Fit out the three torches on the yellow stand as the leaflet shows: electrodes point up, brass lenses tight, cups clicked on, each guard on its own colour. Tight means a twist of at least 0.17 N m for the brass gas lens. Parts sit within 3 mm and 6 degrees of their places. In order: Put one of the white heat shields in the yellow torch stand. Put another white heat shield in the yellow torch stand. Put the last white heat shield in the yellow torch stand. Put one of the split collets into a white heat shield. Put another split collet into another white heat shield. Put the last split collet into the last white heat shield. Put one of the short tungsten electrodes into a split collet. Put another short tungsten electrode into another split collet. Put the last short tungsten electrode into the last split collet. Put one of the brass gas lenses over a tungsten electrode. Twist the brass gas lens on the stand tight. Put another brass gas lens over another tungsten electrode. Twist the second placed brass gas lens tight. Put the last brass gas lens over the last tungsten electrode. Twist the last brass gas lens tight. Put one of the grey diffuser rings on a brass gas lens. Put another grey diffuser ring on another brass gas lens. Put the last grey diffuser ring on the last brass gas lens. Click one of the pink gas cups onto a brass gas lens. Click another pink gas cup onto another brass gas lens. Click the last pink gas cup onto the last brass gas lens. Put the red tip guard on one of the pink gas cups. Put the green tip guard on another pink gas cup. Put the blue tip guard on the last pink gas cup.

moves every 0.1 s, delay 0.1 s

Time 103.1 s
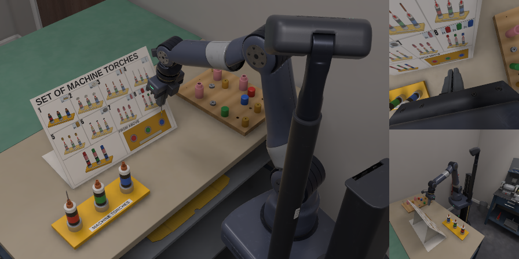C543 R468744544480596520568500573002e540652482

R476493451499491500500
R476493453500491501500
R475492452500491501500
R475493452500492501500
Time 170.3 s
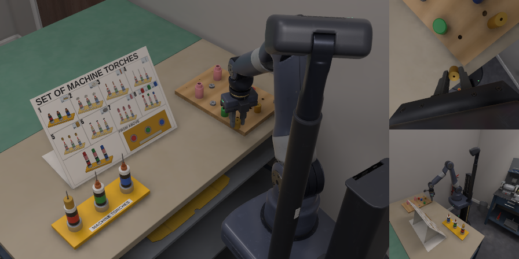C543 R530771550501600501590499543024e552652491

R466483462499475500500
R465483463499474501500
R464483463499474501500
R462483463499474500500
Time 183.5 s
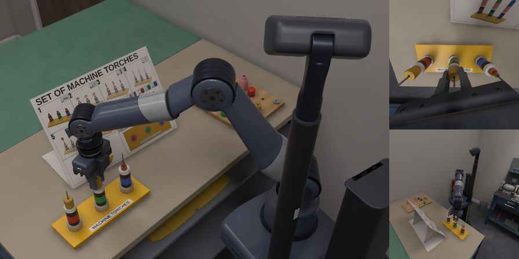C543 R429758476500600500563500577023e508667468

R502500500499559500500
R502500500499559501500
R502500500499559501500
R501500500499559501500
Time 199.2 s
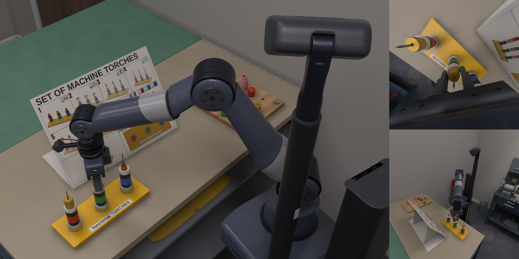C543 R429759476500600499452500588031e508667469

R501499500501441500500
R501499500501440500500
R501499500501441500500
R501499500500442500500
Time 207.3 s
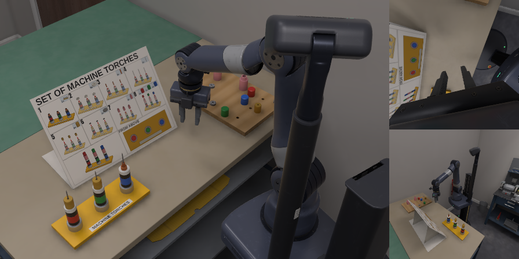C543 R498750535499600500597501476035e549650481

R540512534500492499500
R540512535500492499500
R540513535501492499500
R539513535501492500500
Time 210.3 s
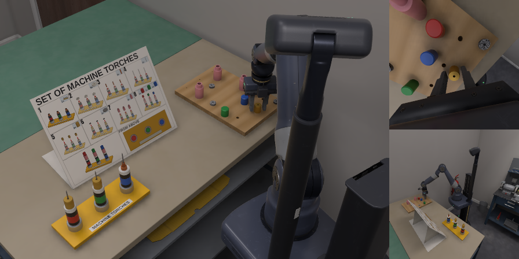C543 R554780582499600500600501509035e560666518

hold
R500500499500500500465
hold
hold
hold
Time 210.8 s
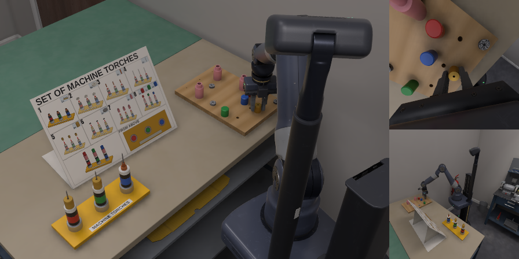C543 R554780582499600500600500509025e560666518

hold
hold
R498496497
R493490493
R483484485500495500500
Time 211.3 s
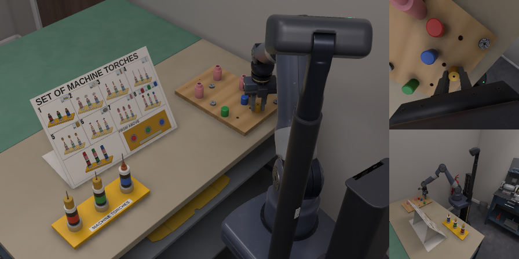C543 R553778581500600500600500509024e559664516

R472480476500486500500
R465479469500479500500
R463480467500476500500
R462481467499476500500
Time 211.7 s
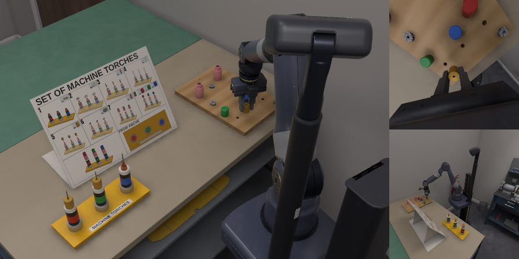C543 R539770569500600500593500536024e554658505

R461482466499475500500
R462482466500475500500
R461482466500474500500
R461483466499474501500
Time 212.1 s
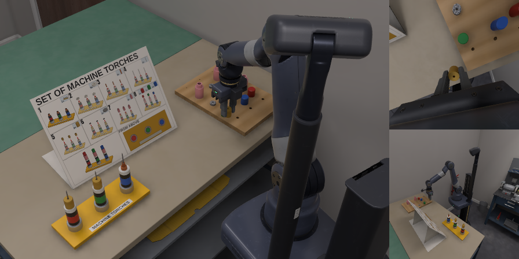C543 R521762555501600501574499568024e550653493

R461484466499474501500
R461483467500475500500
R461483467500475500500
R461484466499474500500
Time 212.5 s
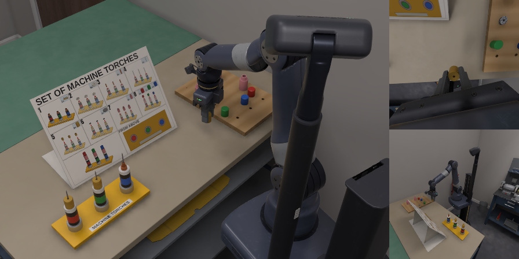C543 R504755540501600500542499591024e548651484

R461484467499475501500
R461484467499475501500
R461485467500475500500
R460485467500474500500
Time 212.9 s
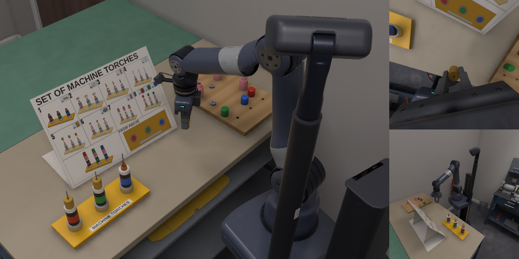C543 R484748524501600500500500600024e545650478

R460486467499474501500
R461486467499475501500
R460486466500474500500
R460487467500474500500
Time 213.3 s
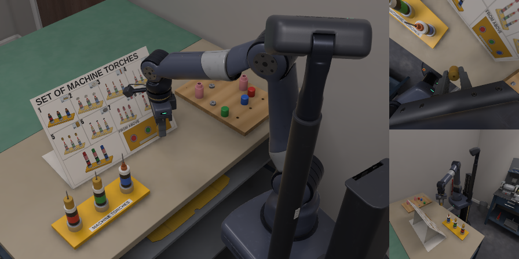C543 R468742511501600500466500594024e539652476

R460489467499474501500
R462491467499479501500
R464494469500488500500
R472501476500495500500
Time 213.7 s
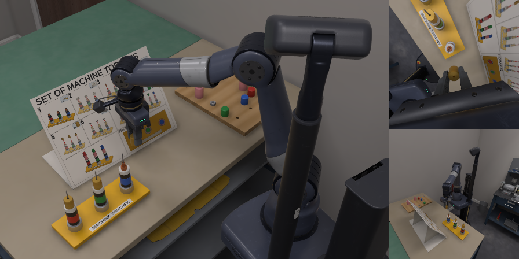C543 R451739497501600500439500580024e529655474

R485511487
R495516495
R500516499
R501513500
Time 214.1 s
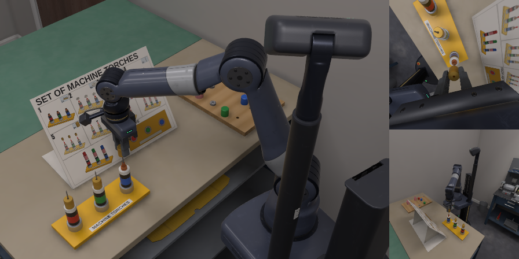C543 R446745493501600500439501579024e524657473

R501506500
R501501500
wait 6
R501500501
R501501501
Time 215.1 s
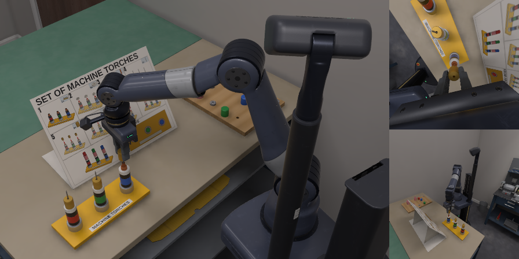C543 R446747493501600500439500579024e523658474

R501503501
R501504501
R501505501
R501505500
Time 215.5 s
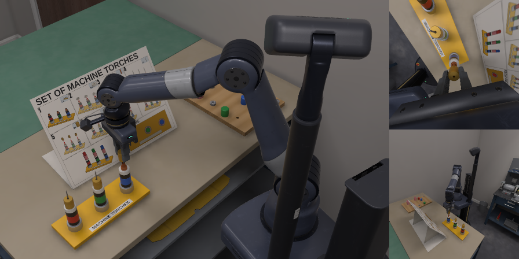C543 R446749494501600500439501579024e522658474

R501505500
R501504500
R502504500
R502505500
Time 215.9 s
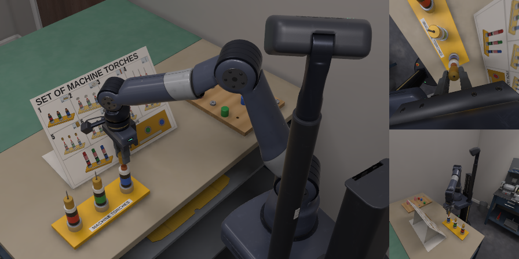C543 R446751494501600500439501579024e522658474

R501505500
R501505500
R501505500
R501504500
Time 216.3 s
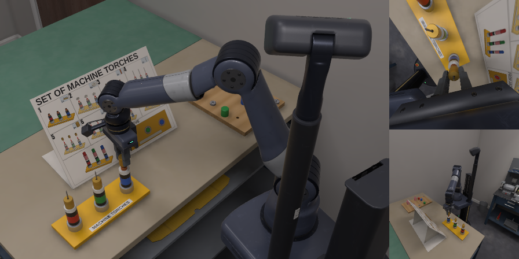C543 R446754493501600500439501579024e521659474

R501504500
R501503500
R501503500
R502504500
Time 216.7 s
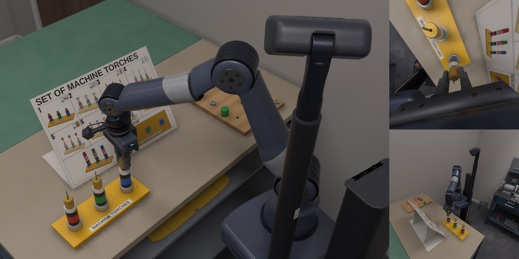C543 R446756493501600500439500579024e520659474

R502504500
hold
R502501500
hold
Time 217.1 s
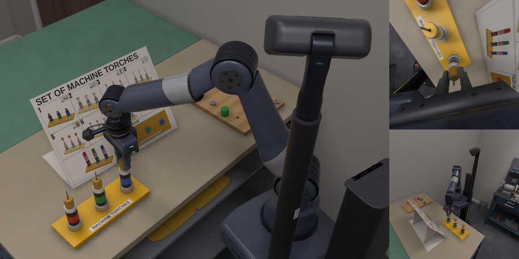C543 R446757493500600500439500579024e520660475

hold
R501499500500500500500
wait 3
R502500500500523500500
R502501500500547500500
R502501500500556500500
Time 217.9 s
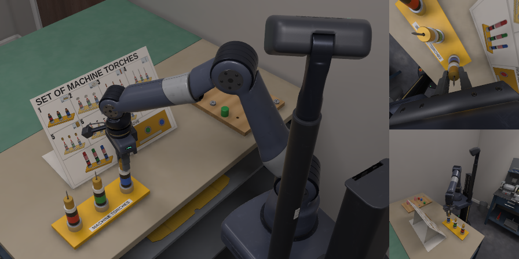C543 R446757493500600500479500598024e520660474

R502501500500555500500
R502501500500556500500
R502501500500557501500
R501501500499556501500
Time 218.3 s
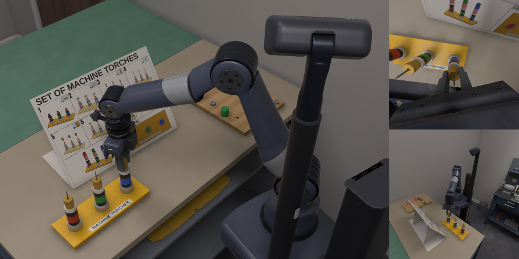C543 R446757493500600500550500586024e520659474

R501501500499557500500
R501501500499555500500
R501501500499556501500
R501501500499557501500
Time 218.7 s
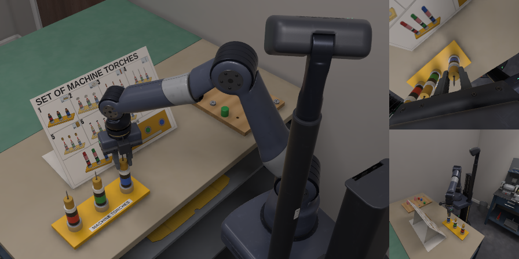C543 R446757493500600500598500520024e520660474

R501501500499557501500
R501501501499556500500
R501501501500556500500
R501501501500556501500
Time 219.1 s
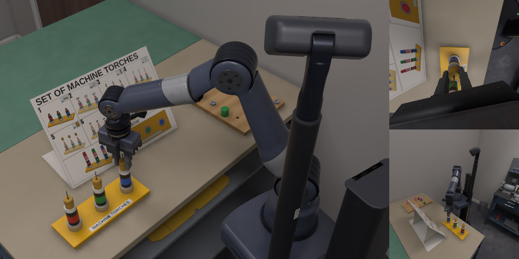C543 R446757493500600500579500438024e519660474

R501501501500556501500
R501501501500556500500
R502501501500552500500
R502501501500533500500
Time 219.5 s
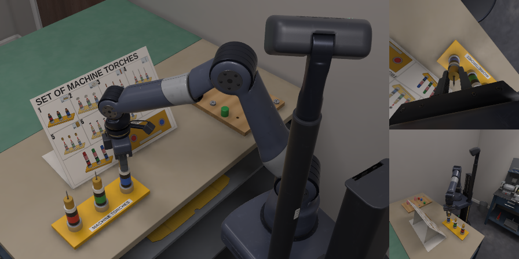C543 R446757493500600500508500400024e519660474

R502501501500511500500
hold
hold
R501499500500500500500
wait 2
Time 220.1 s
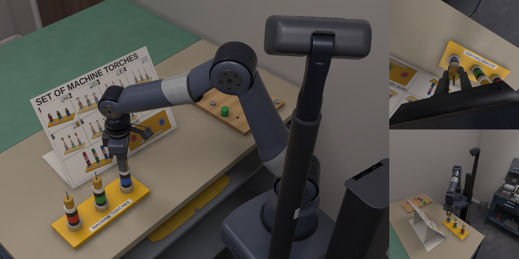C543 R446757493500600500498500400024e519660474

hold
R502500500500475500510
R502501501500450500506
R502501501500441500500
R501501500500441500500
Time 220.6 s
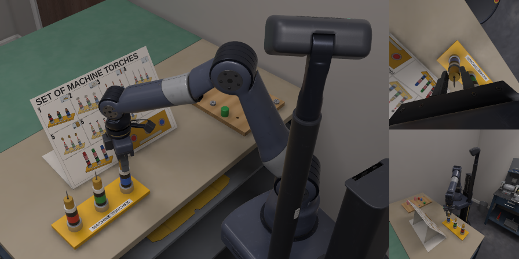C543 R446757494500600500554500416030e519660475

R501500500500441500500
R501499500500441500500
R502499500501440500500
R502499500501441500500
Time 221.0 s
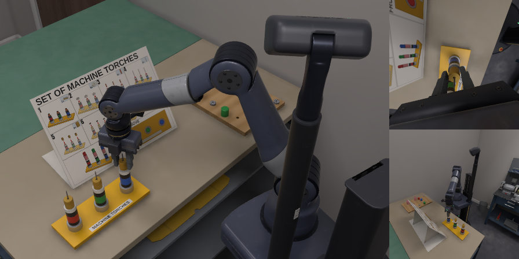C543 R446758493500600500600500501030e519660474

R501499500500440500500
R501499500500441500500
R501500500500441500500
R501500500500441500500
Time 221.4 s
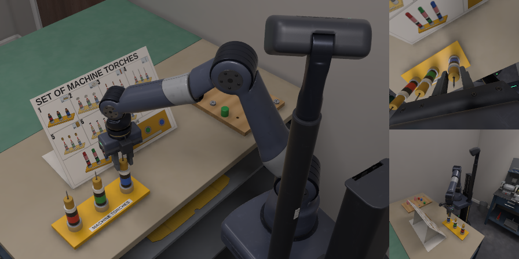C543 R446758493500600500571500571030e519660475

R501500500501440500500
R502499500501441500500
R502499500501441500500
R501499500500441500500
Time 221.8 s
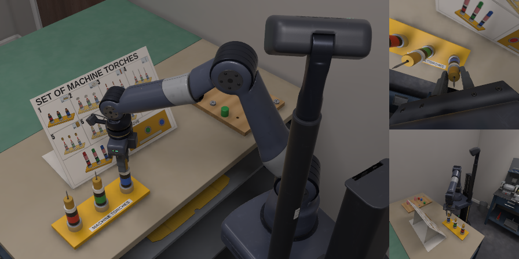C543 R446758493500600500478500598030e520660474

R501499500500440499500
R501499500501441500500
R501500500501441500500
R501499501501441500500
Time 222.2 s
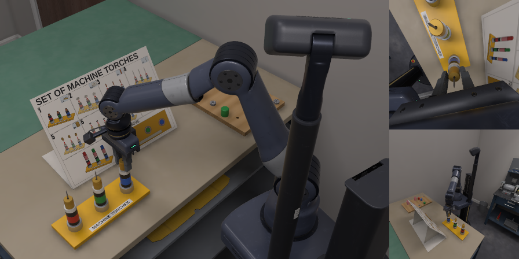C543 R446758493500600500415500553030e519660474

R501499501500441500500
R501499500500441500500
R501500500500441500500
R501500500501441500500
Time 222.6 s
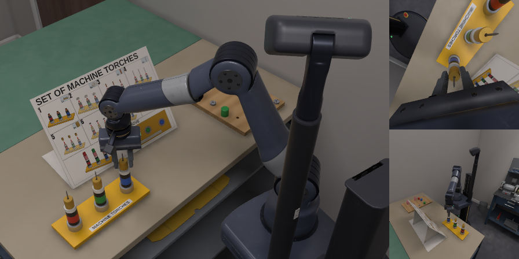C543 R446758493500600500406500467030e519660475

R501499500501442500500
R502499500500445500500
R501499500500466500500
hold
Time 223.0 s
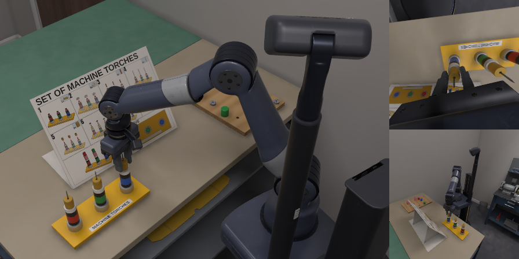C543 R446758493500600500452500412030e519660474

R501499500
R502500501500500500500
hold
R501499500
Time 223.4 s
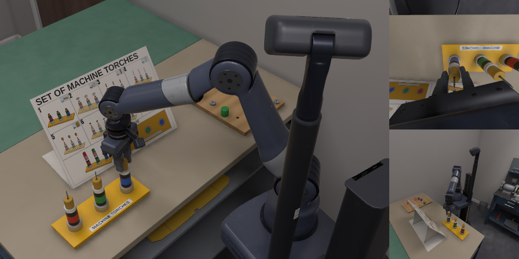C543 R446758493501600500454501411030e519660475

R501499500500504500487
R501499500500525501500
R501500500499547501500
R501500500499557500500
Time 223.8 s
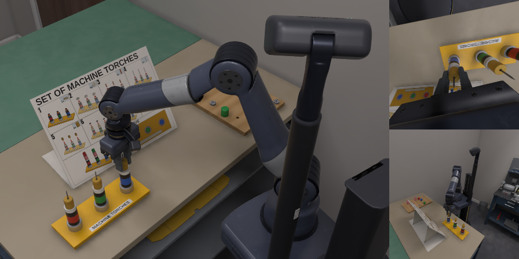C543 R446758493500600500425500434024e519660474

R501500500499559500500
R501500501500559500500
R501500501500558500500
R501500501500559501500
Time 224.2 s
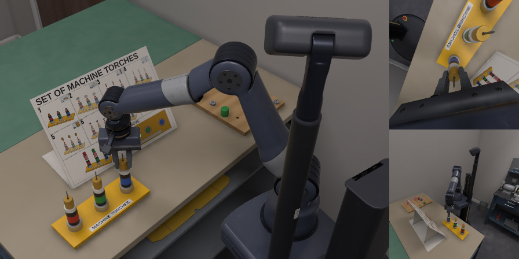C543 R446758493500600500402500517024e519660474

R502500501499559501500
R502500501499559501500
R502500501500560500500
R502500500500559500500
